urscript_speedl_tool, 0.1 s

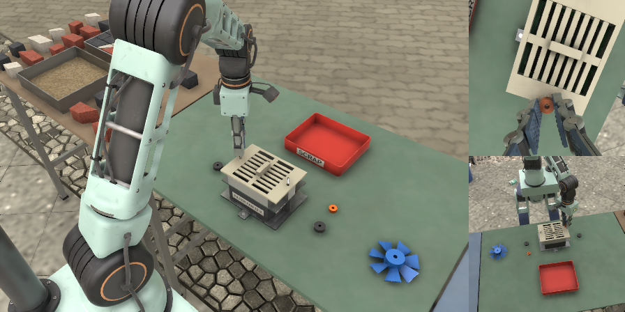R -26 671 765, -1 100 0, -12 0 -99, 18. Base. Camera 812, -4 68 73, 100 6 0

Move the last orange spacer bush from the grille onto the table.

speedl(in_tool([-0.029, 0.003, -0.145, 0.01, 0.01, 0.02]), a=5)
rq_move(239)
set_base([0.000, 0.000, 0.00])
